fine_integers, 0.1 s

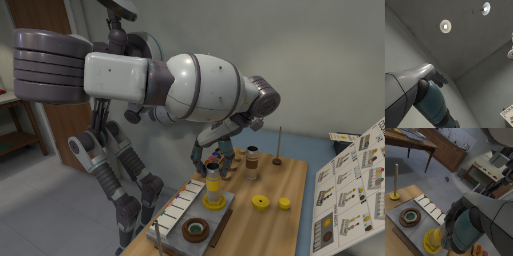R 644 -193 162, 0 -1 -100, -97 -25 0, 36, tips 21 29 153, 34 85 155, 9 85 154. L 477 314 249, 100 -1 -2, -2 9 -100, 119, tips 21 14 152, 30 -130 154, 6 -130 154. Base. Camera 876 -690 543, -47 79 -40, 87 49 -5
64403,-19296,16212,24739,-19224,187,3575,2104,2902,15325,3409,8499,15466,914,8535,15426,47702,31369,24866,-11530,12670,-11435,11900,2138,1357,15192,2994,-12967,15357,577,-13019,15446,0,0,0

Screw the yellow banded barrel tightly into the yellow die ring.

64307,-19302,16105,19373,-24607,85,2060,2355,4801,14876,3298,7599,15266,865,7684,15175,47704,31303,24893,-11526,12669,-11430,11900,2137,1350,15194,2994,-12957,15361,577,-13008,15449,1,-4,0
